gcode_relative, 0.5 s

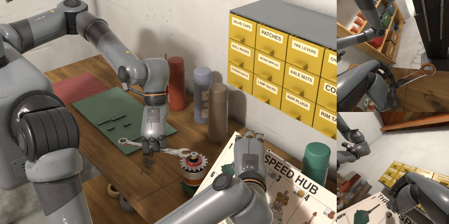R 472 -359 1131, 62 55 -56, 40 39 83, 12, tips 17 32 124, 25 61 124, 6 61 124, -14 61 121. L 383 -109 1034, 20 6 -98, 69 70 18, 4, tips 17 -31 108, 25 -58 110, 6 -44 64, -14 -42 56. Base. Camera -139 -918 1780, 48 68 -54, 80 -60 -5

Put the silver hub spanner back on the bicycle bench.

T2 G91 G1 X-2.1 Y2.7 Z0.7 A-0.1 B0.0 C0.5 S0.0
